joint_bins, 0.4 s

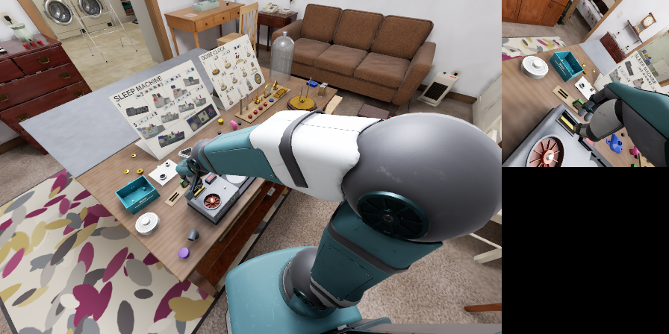R joints -35 -3 132 15 -10, 406 253 127, 6 -9 -99, 73 68 -2, 16, tips 15 31 124, 22 62 125, 4 62 125. Torso joints 485. Base. Head -13 51. Camera 14 156 652, 62 -14 -77, -23 -97 0

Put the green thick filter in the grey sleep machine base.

129 145 115 120 122 57 128 126 128 128 131 128 128 130 128 128 128 128 128 128 128
